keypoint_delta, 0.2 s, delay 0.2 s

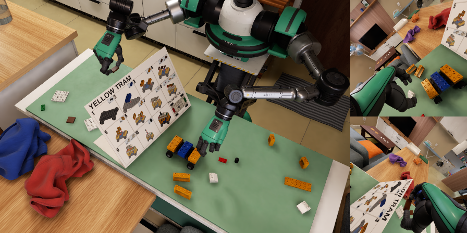R -217 698 764, 0 100 0, -54 0 -84, 16, tips 17 25 107, 18 67 107, 6 45 62, -10 42 56, -22 42 51. L 115 873 557, -1 100 0, 58 0 82, 39, tips 15 -20 125, 24 -74 126, 6 -74 126, -10 -40 66, -21 -39 59. Base. Camera 1017, 0 78 62, 100 0 0

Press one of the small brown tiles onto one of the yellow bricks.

R508488496492499488509499514t500509496i501490496m500500500r500500500l500500500 L500499500497501497502501505t500499499i500500500m500500499r500500500l500500500 B500500500
